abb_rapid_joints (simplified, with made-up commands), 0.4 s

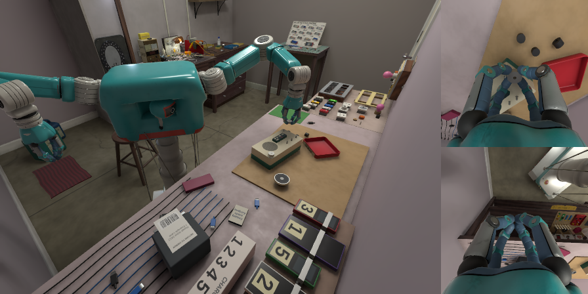R joints 105 90 -84 124 113 -88 -33, 369 -318 177, 0 1 -100, 3 100 1, 5, tips 0 -9 124, 9 0 124, 0 9 123, -9 0 123. L joints 86 137 -95 117 -74 79 110, 216 598 109, 0 0 -100, -42 91 -1, 18, tips 0 16 122, 15 0 122, 0 -15 122, -16 0 122. Torso joints 338. Base. Camera 984 138 598, -79 13 -60, 18 98 -2
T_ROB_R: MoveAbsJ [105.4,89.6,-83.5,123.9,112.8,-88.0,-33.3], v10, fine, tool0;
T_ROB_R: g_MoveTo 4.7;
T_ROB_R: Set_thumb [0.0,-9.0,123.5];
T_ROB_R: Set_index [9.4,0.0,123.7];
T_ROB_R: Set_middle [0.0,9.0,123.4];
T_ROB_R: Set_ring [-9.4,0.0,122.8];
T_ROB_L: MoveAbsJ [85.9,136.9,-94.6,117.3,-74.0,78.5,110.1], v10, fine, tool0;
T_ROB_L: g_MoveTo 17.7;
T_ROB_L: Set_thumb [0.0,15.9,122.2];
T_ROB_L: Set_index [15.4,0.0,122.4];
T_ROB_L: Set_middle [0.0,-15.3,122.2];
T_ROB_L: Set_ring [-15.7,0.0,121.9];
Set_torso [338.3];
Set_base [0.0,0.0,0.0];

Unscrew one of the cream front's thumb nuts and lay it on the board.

T_ROB_R: MoveAbsJ [105.5,89.7,-83.5,123.8,112.9,-88.1,-33.3], v10, fine, tool0;
T_ROB_R: g_MoveTo 4.1;
T_ROB_R: Set_thumb [0.0,-8.8,123.4];
T_ROB_R: Set_index [9.8,0.0,123.4];
T_ROB_R: Set_middle [0.0,9.2,122.7];
T_ROB_R: Set_ring [-9.1,0.0,122.6];
T_ROB_L: MoveAbsJ [88.7,138.4,-100.4,114.3,-76.4,77.6,64.3], v100, fine, tool0;
T_ROB_L: g_MoveTo 2.9;
T_ROB_L: Set_thumb [0.0,5.2,116.5];
T_ROB_L: Set_index [-0.6,0.0,113.5];
T_ROB_L: Set_middle [0.0,0.5,114.0];
T_ROB_L: Set_ring [-0.2,0.0,113.9];
Set_base [-0.2,0.0,0.0];
